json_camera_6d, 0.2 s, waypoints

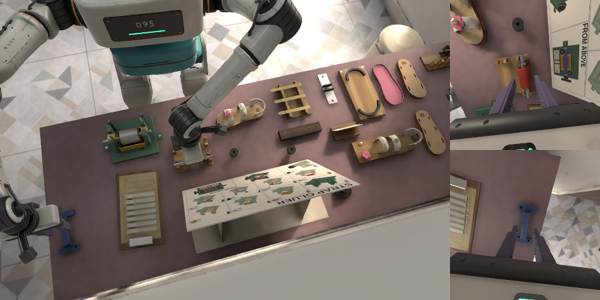R -465 220 895, -4 34 94, -95 27 -14, 36. L -99 21 977, -4 33 94, 25 92 -31, 47. Base. Camera 999, 4 -33 -94
{"right": {"position": [-0.465, 0.220, 0.895], "rotation": [0.299, 0.902, -0.310, -0.953, 0.270, -0.135], "gripper": 0.036}, "left": {"position": [-0.099, 0.021, 0.977], "rotation": [0.967, -0.225, 0.118, 0.251, 0.916, -0.313], "gripper": 0.047}, "base": [0.000, 0.000, 0.000]}

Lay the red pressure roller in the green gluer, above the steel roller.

{"right": {"position": [-0.465, 0.220, 0.895], "rotation": [0.300, 0.902, -0.310, -0.953, 0.271, -0.135], "gripper": 0.036}, "left": {"position": [-0.099, 0.026, 0.994], "rotation": [0.967, -0.225, 0.117, 0.251, 0.916, -0.314], "gripper": 0.047}, "base": [0.000, 0.000, 0.000]}
